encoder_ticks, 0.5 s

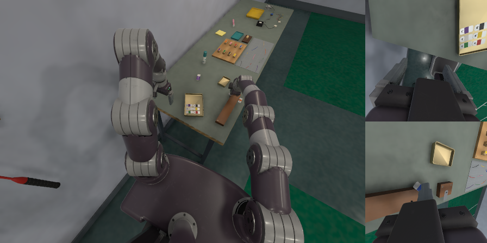R joints -18 79 6 28 -1 33 -82, 730 25 51, 52 16 -84, 83 14 54, 0. L joints 26 24 24 95 0 37 -26, 418 362 118, 0 0 -100, 0 -100 0, 94. Torso joints 685. Camera 4 32 745, 45 23 -86, 45 -89 0
1845,2949,2117,2370,2039,2425,1113,0,2342,2316,2316,3134,2049,2474,1753,94,685

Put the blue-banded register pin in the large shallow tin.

1843,2973,2108,2355,2037,2423,1116,0,2342,2316,2316,3134,2049,2475,1753,94,685
